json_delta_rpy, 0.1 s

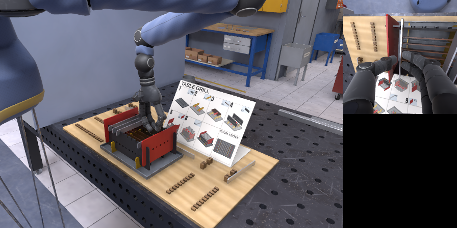R 493 -378 193, -7 -19 -98, 36 91 -20, 11, tips 0 -18 176, 15 15 178, -15 15 178. Base. Camera -388 -810 725, 83 34 -44, 39 -92 2

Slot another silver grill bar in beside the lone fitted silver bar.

{"arm": {"position": {"x": 3.1, "y": -16.3, "z": 7.4}, "rotation": {"roll": 0.2, "pitch": 0.1, "yaw": -0.2}}}
